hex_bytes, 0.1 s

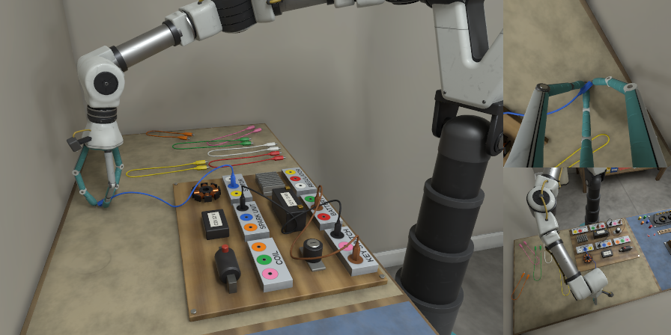R -350 468 770, -15 99 -2, -61 -7 79, 16, tips 0 -13 199, 18 9 202, -10 4 199. Base. Camera 474, 0 44 90, 100 0 0

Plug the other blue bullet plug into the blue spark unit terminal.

7FE7FD7AD800800800EAF8008008008008008007F183980A800800800
